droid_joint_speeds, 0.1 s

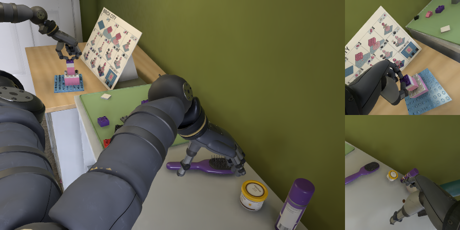R joints 67 109 -56 135 -108 73 -120, 370 -450 1051, 0 0 -100, 88 -48 0, 96, tips 15 -12 123, 21 106 124, 4 106 125, -13 107 122, -28 104 102. L joints 88 79 -99 86 108 -45 -30, 540 472 914, 0 0 -100, -89 45 0, 4, tips 18 -33 106, 18 -61 108, 6 -43 74, -10 -40 66, -21 -39 60. Torso joints 676. Base. Camera -37 -701 1492, 62 56 -56, 71 -70 9

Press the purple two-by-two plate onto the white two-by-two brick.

[-0.02, -0.09, 0.04, -0.01, -0.03, 0.08, 0.03, 0.00, 0.000, 0.000, 0.000, 0.000, 0.000, 0.000, 0.000, 0.000, 0.000, 0.000, 0.000, 0.000, 0.000, 0.000, 0.000, -0.08, -0.05, 0.00, -0.10, 0.09, 0.05, -0.11, 0.95, 0.000, 0.000, 0.000, 0.000, 0.000, 0.000, 0.000, 0.000, 0.000, 0.000, 0.000, 0.000, 0.000, 0.000, 0.000, 0.000, 0.000, 0.000, 0.00]
